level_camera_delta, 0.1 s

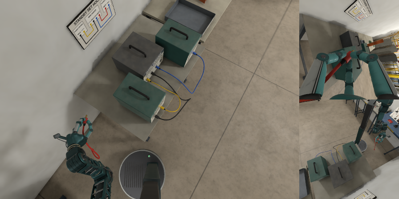R -385 821 122, 6 42 91, 88 -44 15, 15, tips 0 -17 151, 11 6 150, -16 9 151. Base. Camera 2102, -3 96 29, 100 3 0

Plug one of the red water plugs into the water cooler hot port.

R458486488504480501485t499513493i499497499m514485489 B500500500
